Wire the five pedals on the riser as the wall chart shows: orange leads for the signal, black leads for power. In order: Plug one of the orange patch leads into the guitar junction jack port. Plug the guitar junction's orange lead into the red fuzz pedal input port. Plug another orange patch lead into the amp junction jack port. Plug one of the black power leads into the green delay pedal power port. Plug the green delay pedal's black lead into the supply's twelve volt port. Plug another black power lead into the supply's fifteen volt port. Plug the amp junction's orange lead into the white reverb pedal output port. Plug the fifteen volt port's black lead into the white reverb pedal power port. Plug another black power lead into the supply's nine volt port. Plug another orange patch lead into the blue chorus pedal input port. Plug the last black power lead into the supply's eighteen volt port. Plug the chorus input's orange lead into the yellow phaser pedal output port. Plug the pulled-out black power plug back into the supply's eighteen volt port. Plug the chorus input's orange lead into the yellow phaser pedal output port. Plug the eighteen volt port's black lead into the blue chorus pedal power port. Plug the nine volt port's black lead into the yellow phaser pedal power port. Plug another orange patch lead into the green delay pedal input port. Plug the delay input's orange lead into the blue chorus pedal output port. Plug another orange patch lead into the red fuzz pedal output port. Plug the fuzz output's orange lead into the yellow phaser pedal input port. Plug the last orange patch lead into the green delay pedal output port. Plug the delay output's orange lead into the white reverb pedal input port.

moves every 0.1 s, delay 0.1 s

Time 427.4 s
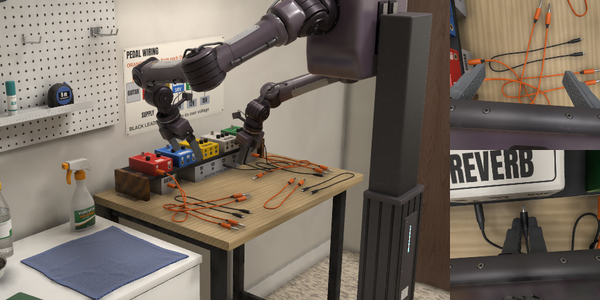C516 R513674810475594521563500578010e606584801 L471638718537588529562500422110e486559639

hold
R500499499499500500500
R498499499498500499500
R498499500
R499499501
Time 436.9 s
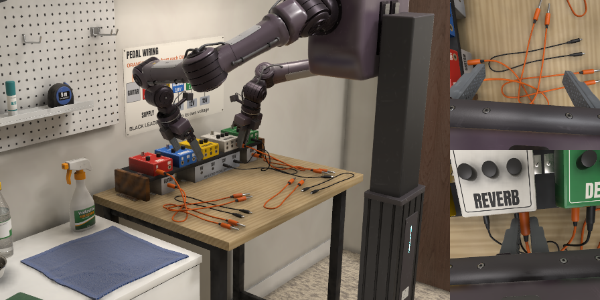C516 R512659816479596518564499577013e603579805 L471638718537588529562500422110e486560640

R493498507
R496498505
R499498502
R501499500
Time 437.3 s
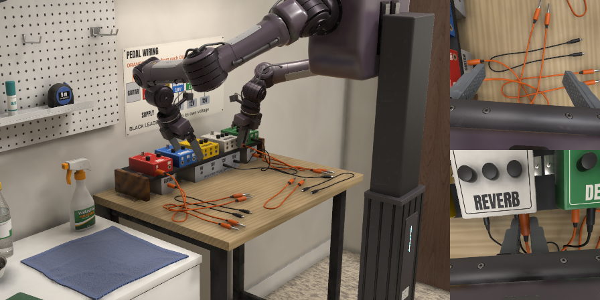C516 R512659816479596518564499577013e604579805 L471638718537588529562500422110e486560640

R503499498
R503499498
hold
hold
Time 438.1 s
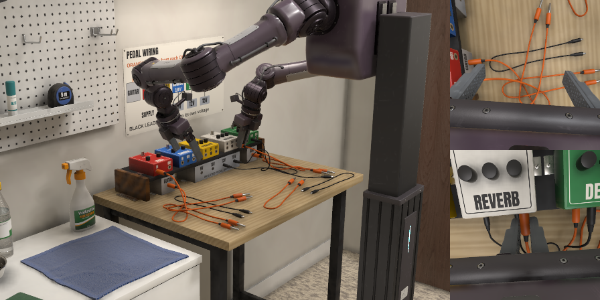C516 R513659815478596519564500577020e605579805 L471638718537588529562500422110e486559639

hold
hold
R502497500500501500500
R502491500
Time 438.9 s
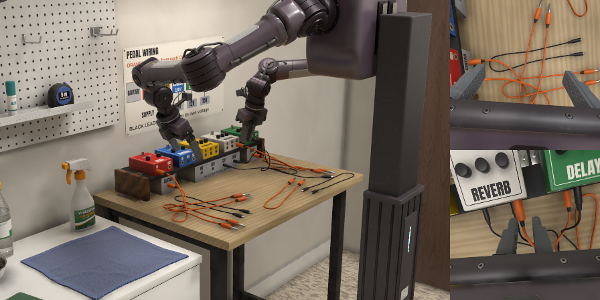C516 R520652813483596524581500559021e610582803 L471638718537588529562500422110e486559639

R544502486500543501500e513528467
R545507484500545501500e515538443
R547511483500545500500e521539427
R551513483500546499500e528526435
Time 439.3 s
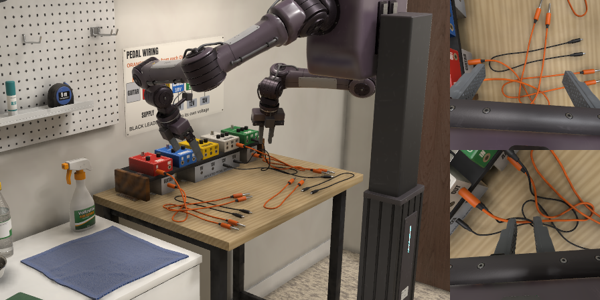C516 R539655806500596529600502496023e619598780 L471638718537588529562500422110e486560639

R553513482501547498500e531513453
R552512481501547499500e534504468
R550512482500546500500e535499475
R548512482500546500500e533496479
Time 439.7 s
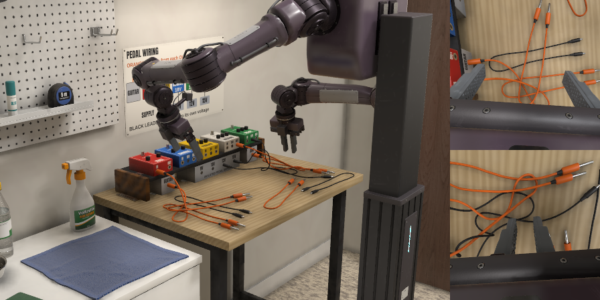C516 R562660798521595522572500431023e634600762 L471638718537588529562500422110e486560639

R547512481500545499500e530495480
R544511481500543499500e527493480
R537509484501537500500e520493481
R526506489501526500500e513495486
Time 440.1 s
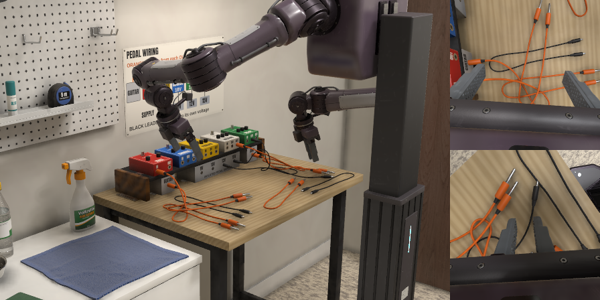C516 R581665790530595505516500401023e647597753 L471638718537588529562500422110e486559639

R516504493500515500500e506498493
R507502498500506500500
hold
hold
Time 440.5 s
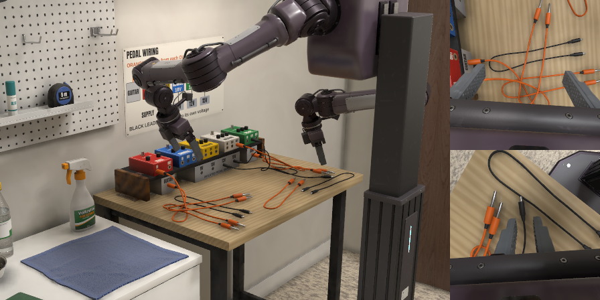C516 R585666788530595501502500400023e649597751 L471638718537588529562500422110e486560639

hold
R504504500500499500497
R506509501
R508515502500498500500
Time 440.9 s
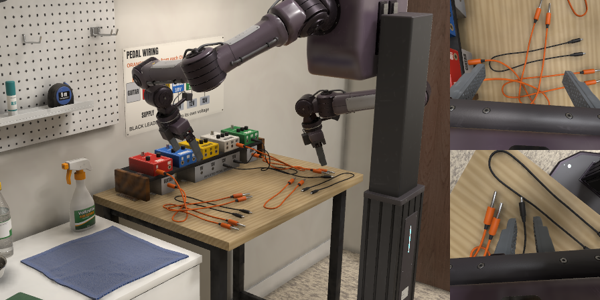C516 R586668788531595501503500400023e649597751 L471638718537588529562500422110e486560639

R509519503500497500500
R508519502500497500500
R505517501
R502513501
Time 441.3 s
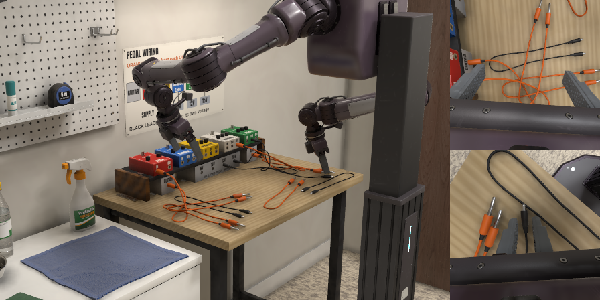C516 R588677789531595502507500400020e650596751 L471638718537588529562500422110e486560639

R501509500
R501506500
R500503500500500500500
hold
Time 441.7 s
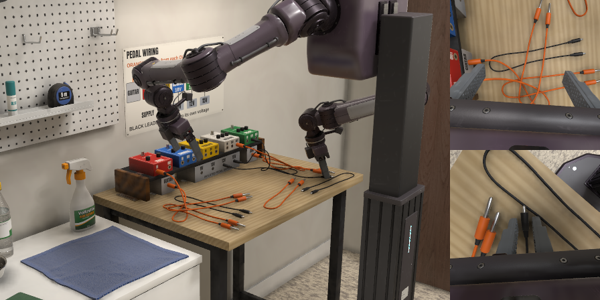C516 R588680789531595502507500400020e649597752 L471638718537588529562500422110e486560639

R501500500
hold
hold
R501500500500500500480
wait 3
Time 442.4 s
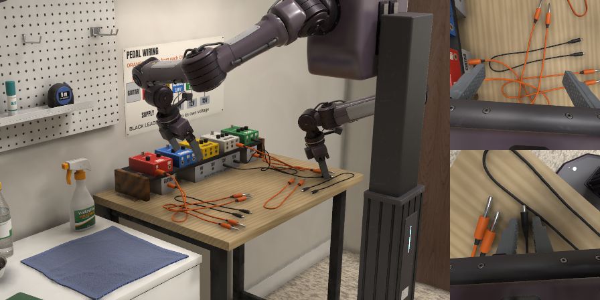C516 R588680789531595502507500400011e648597752 L471638718537588529562500422110e486560639

hold
hold
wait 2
R500495500500498500500
R497489501500496500500
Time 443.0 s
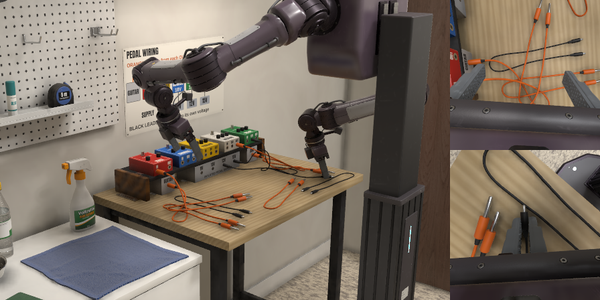C516 R588679789531595502508500400010e649597752 L471638718537588529562500422110e486560639

R489482503500488500500
R478477507500478500500
R467478510500468500500
R458480512500460500500
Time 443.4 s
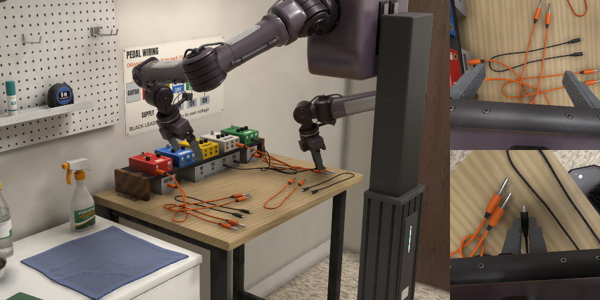C516 R578670792529595513539500408010e647597760 L471638718537588529562500422110e486560639

R454482513500457500500
R453483513499456500500
R453483512500456500500
R452483511500456500500
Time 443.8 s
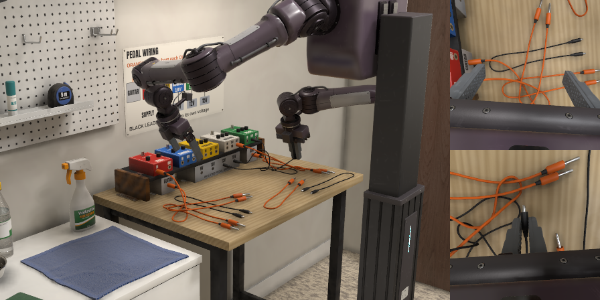C516 R557662798515595528589500454010e637598772 L471638718537588529562500422110e486560639

R452483510500456500500
R452483510500456501500
R452484510500455501500e472498515
R452485509500456500500e468496516
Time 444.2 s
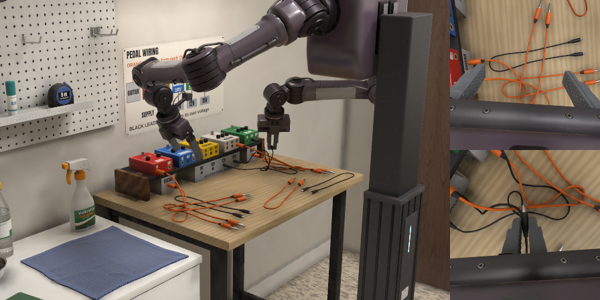C516 R535655803494594532598499521010e626597780 L471638718537588529562500422110e486560639

R454490508500458500500e468493519
R457497508499461501500e470489523
R466507507499470501500
R476514507500480501500
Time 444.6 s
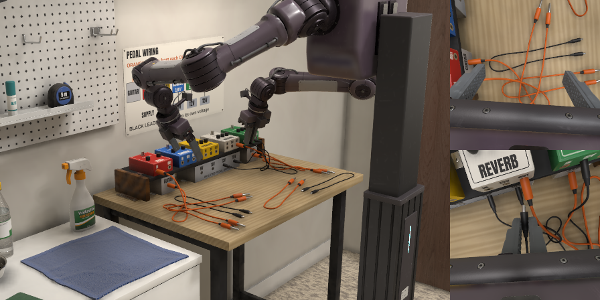C516 R515654806477595523570500571010e613593789 L471638718537588529562500422110e486560639

R487514505500489501500
R496509503
R500504501
R502501500500500500500
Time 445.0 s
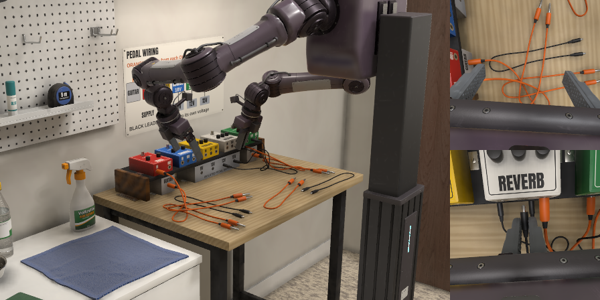C516 R511659808474594521563500578010e611591792 L471638718537588529562500422110e486560639

hold
R501500500
hold
R499498502500501500500
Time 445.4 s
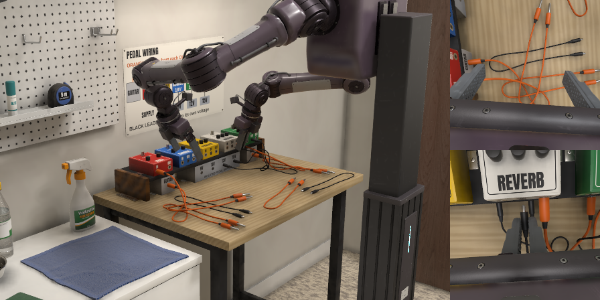C516 R511659808475595521562500578010e610591792 L471638718537588529562500422110e486560639

R498498503
R497498503
R497499504
R497499505
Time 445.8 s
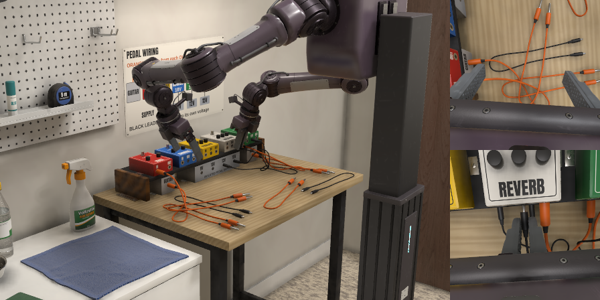C516 R510659809475595521563500578010e608591792 L471638718537588529562500422110e486560639

R496499505500500501500
R495498506
R494498506
R492498507501501502500
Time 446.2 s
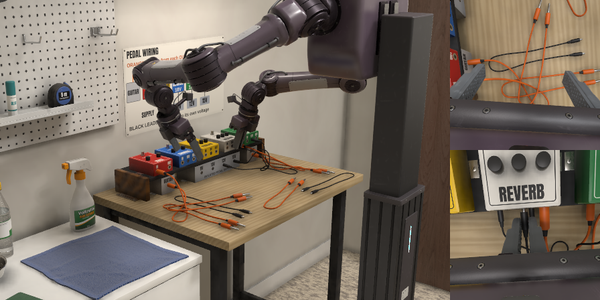C516 R509659810476595520563500578010e607590792 L471637718537588529562500422110e486560639

R491498508
R491498508
R493498508
hold
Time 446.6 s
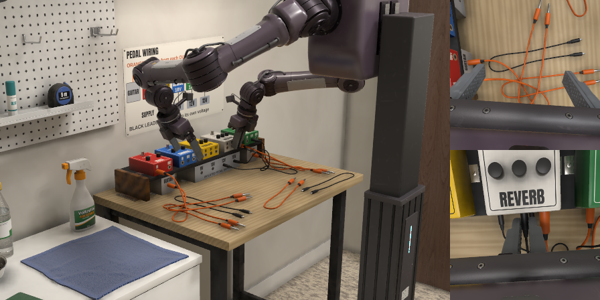C516 R508659810476595520563500578010e605590792 L471638718537588529562500422110e486560639

R494498506
R496499504
R499499502
R501499500
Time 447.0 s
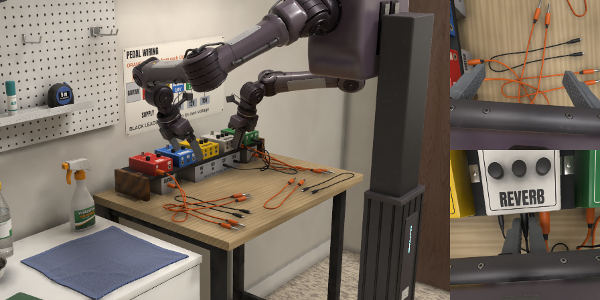C516 R508659810475595520563500578010e606590792 L471638718537588529562500422110e486560640

R502499499500500501500
R502499499
hold
R502499499
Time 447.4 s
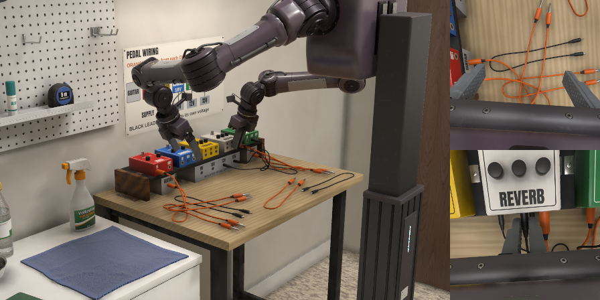C516 R508659810475595520563500577010e607590792 L471638718537588529562500422110e486560639

hold
R502499499500500500510
R502499499500500500508
hold
hold
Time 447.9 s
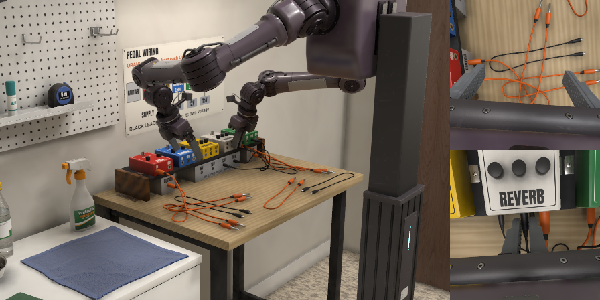C516 R508659810475595521563500578020e607590792 L471638718537588529562500422110e486560639

R502499500
R502495500
R504490498500499500500
R511487492500494500500
